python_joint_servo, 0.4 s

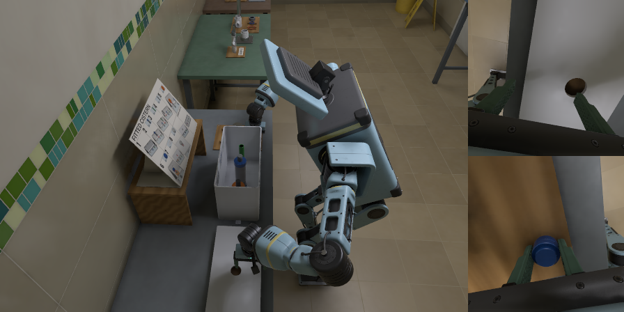R joints 92 73 -99 116 66 -63 -37, 376 -376 15, 0 0 -100, -100 7 0, 39. L joints 119 82 -119 120 -106 64 -50, 369 420 72, 1 -1 -100, 100 -1 1, 98. Torso joints 371. Base. Camera 338 1028 1264, 8 -71 -70, -100 -8 -4
right.servo_j([1.612, 1.276, -1.721, 2.021, 1.151, -1.098, -0.647])
right.gripper.move(0.039)
left.servo_j([2.082, 1.438, -2.080, 2.086, -1.844, 1.117, -0.870])
left.gripper.move(0.098)
torso.move(0.371)
base.move(0.000, 0.000, 0.000)

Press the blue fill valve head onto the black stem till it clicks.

right.servo_j([1.619, 1.285, -1.713, 2.034, 1.158, -1.112, -0.648])
right.gripper.move(0.000)
